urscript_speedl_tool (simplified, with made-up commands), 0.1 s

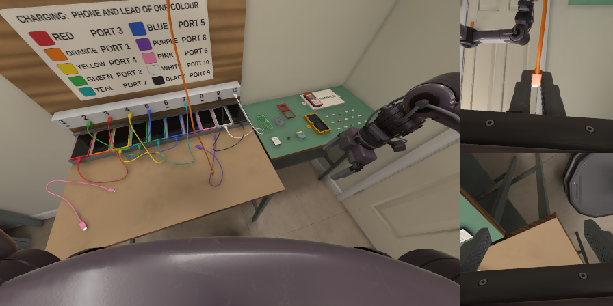R 358 461 284, -25 97 3, -12 0 -99, 110. L -65 6 301, 89 45 6, -7 0 100, 11. Base. Head 0 55. Camera 638, 0 82 57, 100 0 0

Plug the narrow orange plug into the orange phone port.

right: speedl(in_tool([0.000, 0.000, 0.000, 0.00, 0.00, 0.00]), a=5)
right: rq_move(0)
left: speedl(in_tool([0.000, 0.000, 0.000, 0.00, 0.00, 0.00]), a=5)
left: rq_move(255)
set_base([0.000, 0.000, 0.00])
set_head([0.00, 0.00])
